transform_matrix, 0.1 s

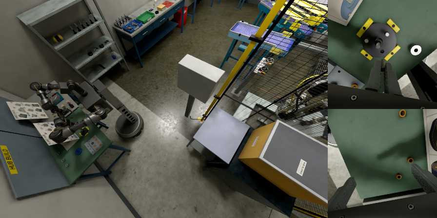R 436 -270 976, 0 0 -100, 100 6 0, 110. L 415 10 973, 0 0 -100, -83 -55 0, 8. Base. Camera -126 1110 2245, -25 -35 -90, -69 72 -9
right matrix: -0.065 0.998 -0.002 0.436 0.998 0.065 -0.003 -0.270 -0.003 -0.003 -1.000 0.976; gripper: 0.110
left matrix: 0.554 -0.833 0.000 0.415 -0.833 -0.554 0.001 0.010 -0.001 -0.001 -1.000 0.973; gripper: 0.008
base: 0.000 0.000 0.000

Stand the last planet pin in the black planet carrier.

right matrix: -0.065 0.998 -0.002 0.435 0.998 0.065 -0.003 -0.269 -0.003 -0.003 -1.000 0.976
left matrix: 0.554 -0.833 0.000 0.416 -0.833 -0.554 0.001 0.010 0.000 -0.001 -1.000 0.967; gripper: 0.000
